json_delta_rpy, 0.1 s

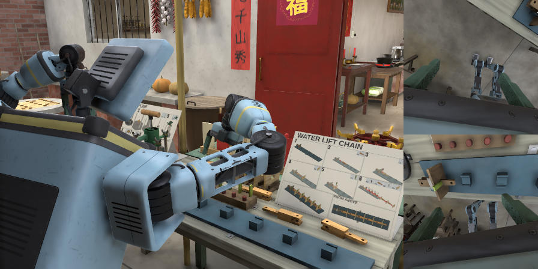R 575 -195 201, -12 30 -95, -11 -95 -29, 110. L 389 270 369, 0 0 -100, 0 -100 0, 110. Base. Camera -521 -673 648, 86 43 -29, 44 -90 -2

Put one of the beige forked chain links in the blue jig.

{"right": {"position": {"x": 5.0, "y": 5.1, "z": 2.1}, "rotation": {"roll": -2.5, "pitch": -0.9, "yaw": 1.0}}}
